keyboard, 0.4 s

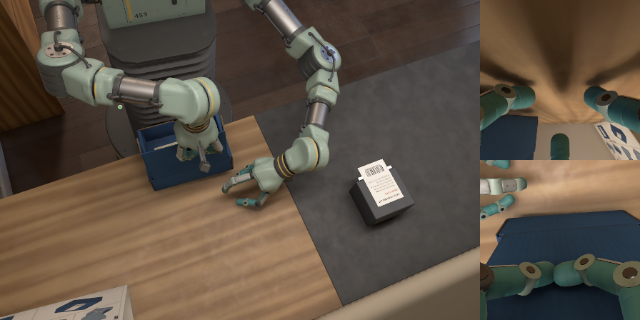R -38 995 449, -1 100 3, -96 -1 28, 7, tips 0 -12 138, 7 -1 134, -13 6 140. L 60 1156 405, -72 67 -17, 53 37 -77, 49, tips 0 32 147, 28 -16 146, -28 -16 146. Base. Camera 2024, 6 92 39, 100 -6 0

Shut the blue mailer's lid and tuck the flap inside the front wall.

R> a8 f21 w29 k15 l4 z5 thumb 0 -2 4 index 7 1 6 middle -10 7 10 L> x1
